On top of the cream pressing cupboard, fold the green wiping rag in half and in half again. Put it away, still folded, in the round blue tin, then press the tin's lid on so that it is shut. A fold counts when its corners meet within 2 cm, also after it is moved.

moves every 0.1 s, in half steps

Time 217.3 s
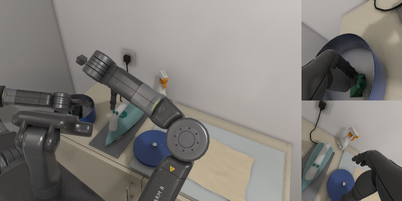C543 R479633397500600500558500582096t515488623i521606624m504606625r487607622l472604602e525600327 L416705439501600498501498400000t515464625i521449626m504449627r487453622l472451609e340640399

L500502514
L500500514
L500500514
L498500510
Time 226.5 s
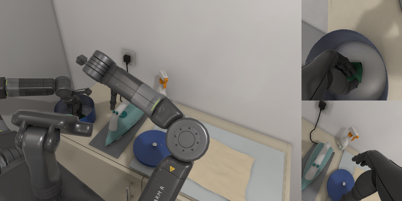C543 R479633397500600500558500582096t515488623i521606624m504606625r487607622l472604602e525600327 L415705438500593464501464407012t515467624i521440625m504439625r488438621l472436609e343635401

L503500517i500495501
L503500514
L501500510i500495501
L501500504
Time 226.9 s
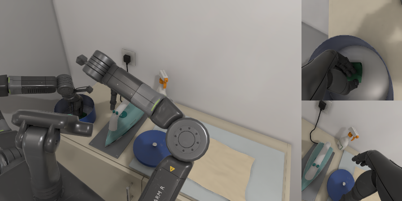C543 R479633397500600500558500582096t515488623i521606624m504606625r487607622l472604602e525600327 L415705441501593464501464407013t515467624i521440625m504439625r488438621l472436609e345633402

L501498501
L500496500
L500492500m499499500
L499488499i501496501
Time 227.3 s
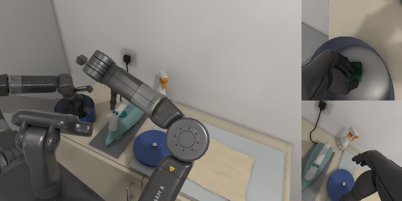C543 R479633397500600500558500582096t515488623i521606624m504606625r487607622l472604602e525600327 L415704442501593464501464407014t515467624i521437626m504438626r488438621l472436609e345633402

L500484497i501498501
L501478496i500501500m501501500
L501472499503500500500i500504499
L497464503506500500500
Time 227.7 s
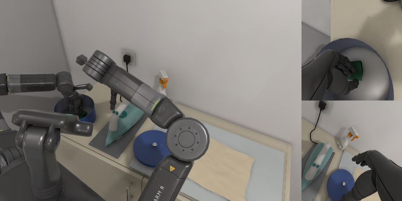C543 R479633397500600500558500582096t515488623i521606624m504606625r487607622l472604602e525600326 L415701442501594465501465406014t515467624i521437626m504439626r488438621l472436609e345632401

L494458508514500500500e485510490
L494454514520500500500
L494456517525500500500
L493460518525500500500
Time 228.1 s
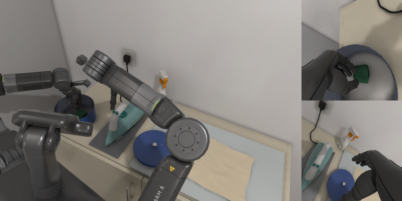C543 R479633397500600500558500582096t515488623i521606624m504606625r487607622l472604602e525600326 L414693445500597475501475403013t515467624i521439625m504439626r488438621l472436609e342633399

L493468518524500499500
L494478514520500500500
L496486510514500500500
hold
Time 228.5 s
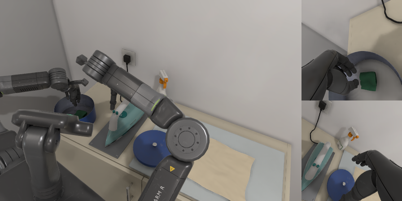C543 R479633397500600500558500582096t515488623i521606624m504606625r487607622l472604602e525600326 L413689449501599489501489401013t515467624i521439625m504439626r488438621l472436609e340635397

L500496500503500500500
hold
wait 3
L500500494501492501500
L500502492503482503500
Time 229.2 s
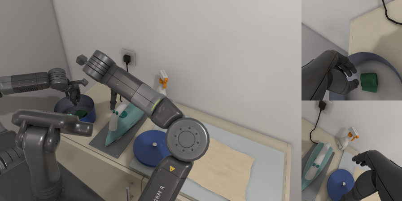C543 R479633397500600500558500582096t515488623i521606624m504606625r487607622l472604602e525600326 L413689449501599490503490401013t515467624i521439625m504439626r488438621l472436609e340635397

L502504487504470504500
L503502486506462503500
L502504484506460503500
L502504484507460504500
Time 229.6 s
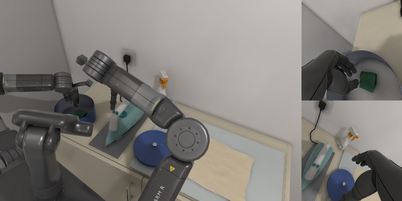C543 R479633397500600500558500582096t515488623i521606624m504606625r487607622l472604602e525600326 L413690447500600493525493403013t515467624i521439625m504439626r488438621l472436609e345629399

L502504484507458504500
L502504484507458504500
L502504484506458503500
L502506484504460504500
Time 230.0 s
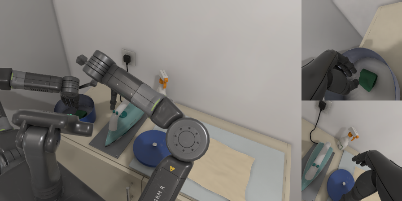C543 R479633397500600500558500582096t515488623i521606624m504606625r487607622l472604602e525600326 L413692445499600497550498414013t515467624i521439625m504439626r488438621l472436609e353621403

L502504484504460504500
L502504484504458504500
L502506487506458503500
L502506487506458503500e544492519
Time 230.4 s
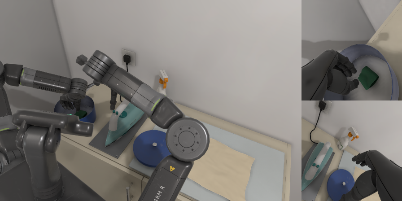C543 R479633397500600500558500582096t515488623i521606624m504606625r487607622l472604602e525600326 L413693442497600500572502430013t515467624i521439625m504439626r488438621l472436609e362617406

L502506487506460503500
L502508487506460503500
L502518487504466504500
L502526487503474503500
